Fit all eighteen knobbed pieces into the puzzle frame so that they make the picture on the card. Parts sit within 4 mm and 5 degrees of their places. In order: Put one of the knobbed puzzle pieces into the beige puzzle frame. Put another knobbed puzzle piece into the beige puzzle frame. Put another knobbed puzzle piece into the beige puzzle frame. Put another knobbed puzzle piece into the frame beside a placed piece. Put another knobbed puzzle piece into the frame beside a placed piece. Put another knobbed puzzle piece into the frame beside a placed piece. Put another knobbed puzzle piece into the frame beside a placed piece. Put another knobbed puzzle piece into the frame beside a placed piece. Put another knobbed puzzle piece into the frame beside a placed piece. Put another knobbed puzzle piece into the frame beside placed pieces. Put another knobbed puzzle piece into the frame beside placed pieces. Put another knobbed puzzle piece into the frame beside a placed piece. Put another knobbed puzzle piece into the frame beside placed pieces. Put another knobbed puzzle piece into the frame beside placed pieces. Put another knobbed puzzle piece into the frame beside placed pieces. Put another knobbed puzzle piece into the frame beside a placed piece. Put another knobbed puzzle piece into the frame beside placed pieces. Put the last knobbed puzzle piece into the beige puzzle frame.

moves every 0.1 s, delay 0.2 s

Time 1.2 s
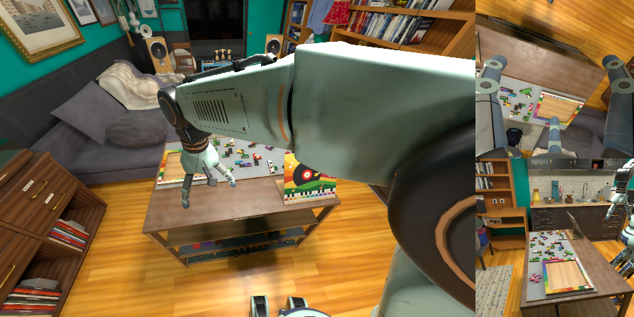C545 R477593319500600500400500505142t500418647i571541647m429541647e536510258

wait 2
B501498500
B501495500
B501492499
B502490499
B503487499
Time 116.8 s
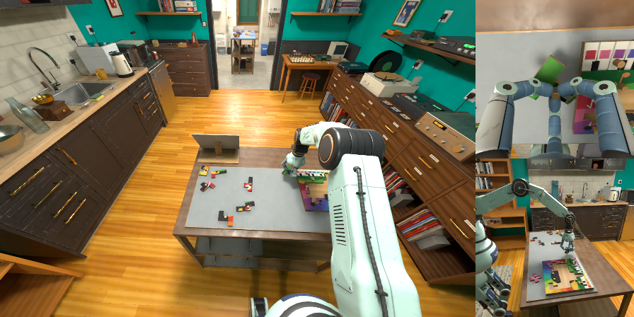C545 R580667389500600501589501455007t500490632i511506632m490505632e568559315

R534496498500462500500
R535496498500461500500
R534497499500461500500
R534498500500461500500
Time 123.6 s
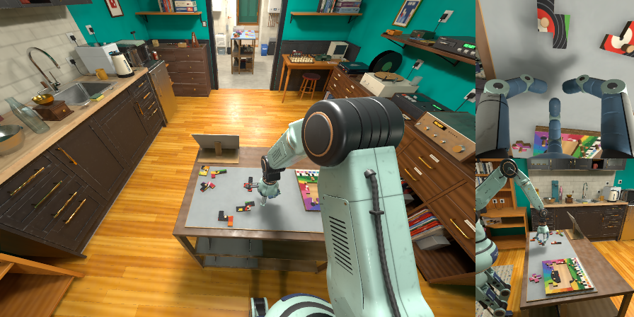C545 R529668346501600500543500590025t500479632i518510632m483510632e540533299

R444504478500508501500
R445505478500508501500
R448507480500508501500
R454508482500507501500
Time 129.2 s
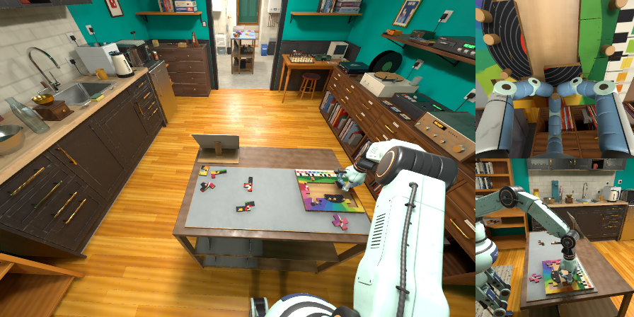C545 R644674367500600500561500579007t500489631i511506631m491505632e601567306

R500506500
R500505500501500499500
R500506500
R500506500
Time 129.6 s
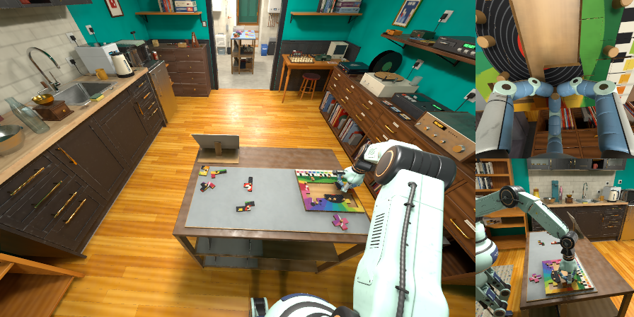C545 R644676367502600502562497578007t500489631i511506631m491505632e601567306

R500505501
R501504501
R501504501
R500503500
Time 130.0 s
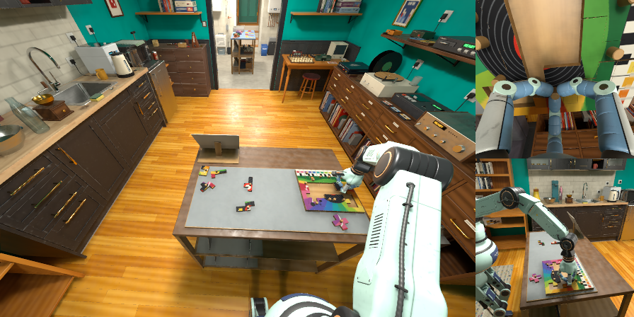C545 R644678368502600502562497578007t500489631i511506631m491505632e601568306

hold
hold
hold
Rt500503498i495497497m505497497
Rt500501500i499500500m501500500
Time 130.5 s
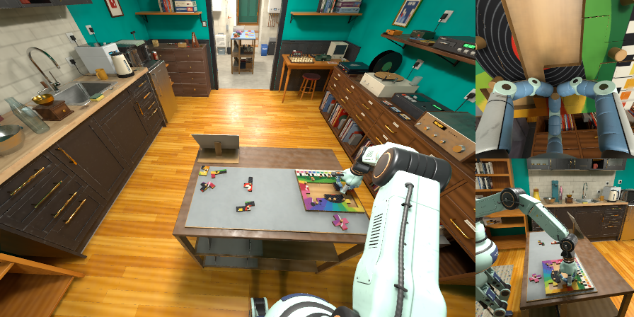C545 R644679368502600502562497578007t500489631i511506631m491505632e601569306

Rt500498500i502501500m498501500
Rt500496500i504502500m496502500
Rt500492500i507504499m493504499
Rt500492500i507504500m493504500
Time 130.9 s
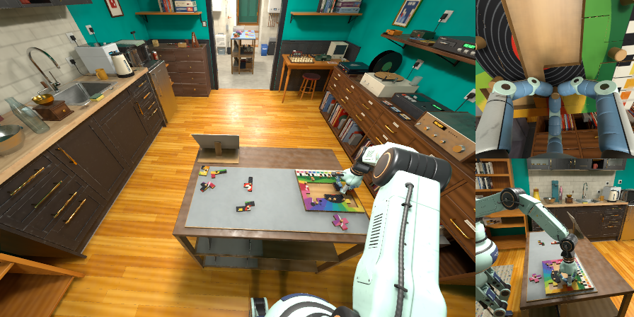C545 R644679368502600502562497578011t500487632i512507632m489507632e601569306

Rt500495501i504502501
Rm498501501
R500493500
R498481500
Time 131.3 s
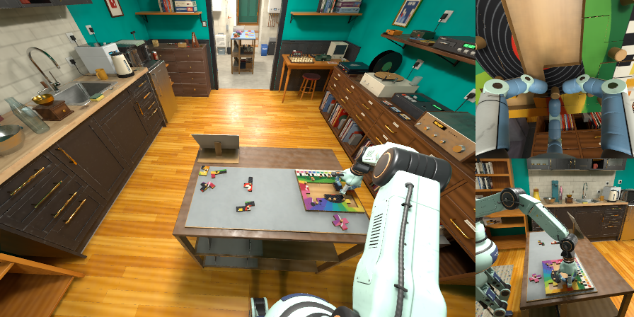C545 R644679368502600502562497578025t500479632i518510632m482510632e601569306

R484476501500503500500
R461480502499508500500
R445487503499511500500
R438491504500512501500
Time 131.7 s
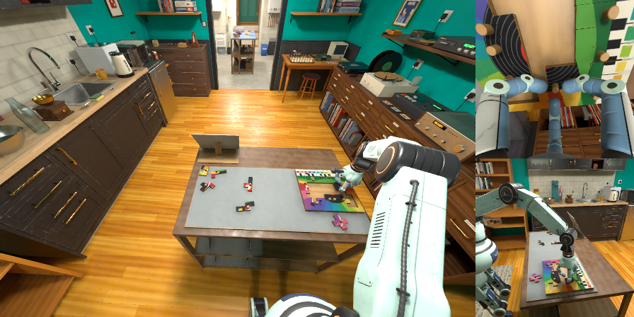C545 R636671368503600501566497575025t500479633i518510632m482510633e595560306

R435494503500513501500
R436496503499513501500
R436498503499512501500
R436499504500512501500
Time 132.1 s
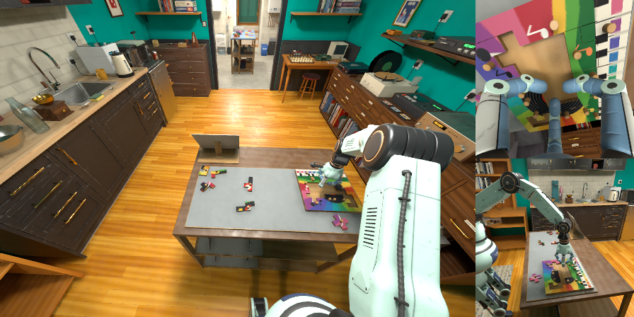C545 R609668370502600501579498561025t500479633i518510632m482510633e581550307

R436499504500513501500
R437499503499513501500
R436500503499512501500
R435501504500512501500
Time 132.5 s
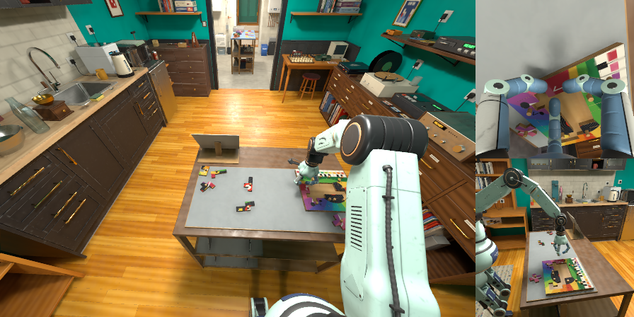C545 R581667372502600500589498545025t500479633i518510632m482510633e567546309

R436502504500513501500
R436503503500513501500
R437504504500512501500
R437505504500512501500
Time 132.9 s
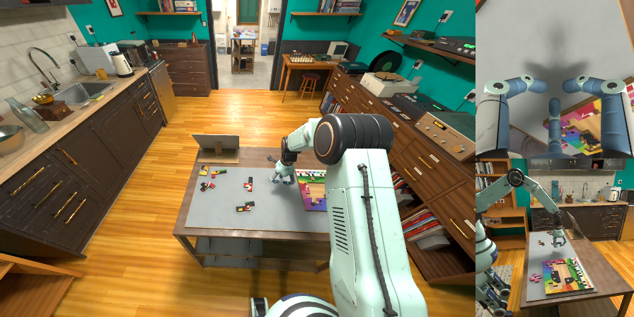C545 R552668374501600500596499527025t500479633i518510632m482510633e552546310

R440507504500512501500
R449509503501510501500
R460511502501508501500
R474513501500505501500
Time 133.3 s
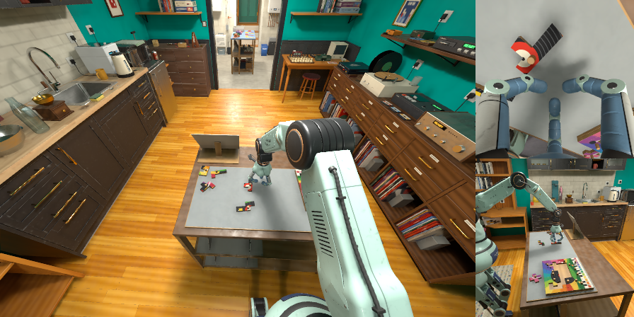C545 R527671376501600500599499510025t500479633i518510632m482510633e539551312

R486511501500503501500
R496506501
hold
R500500500
